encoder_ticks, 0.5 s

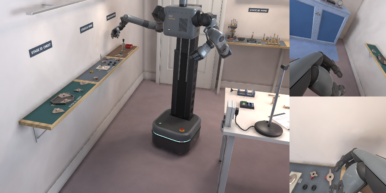R joints -49 21 74 105 81 -73 33, 66 -698 206, 62 34 -71, 18 -94 -29, 18, tips 16 22 124, 26 70 125, 6 44 75, -13 41 66. L joints 2 38 18 125 69 -85 63, 517 284 307, 3 -82 -57, -90 -27 34, 8, tips 16 -29 123, 25 -63 125, 6 -44 75, -13 -40 67. Torso joints 754. Base. Camera 2162 911 887, -76 -46 -46, -52 86 1
1491,2282,2895,3239,2972,1222,2428,18,16,22,124,26,70,125,6,44,75,-13,41,66,2072,2479,2251,3474,2833,1083,2761,8,16,-29,123,25,-63,125,6,-44,75,-13,-40,67,754,0,0,2048

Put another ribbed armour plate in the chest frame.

1518,2335,2879,3061,3027,1201,2170,19,16,22,124,25,71,125,6,44,75,-13,41,66,2072,2478,2251,3475,2833,1083,2761,8,16,-30,123,25,-63,125,6,-44,75,-13,-40,67,754,0,0,2048
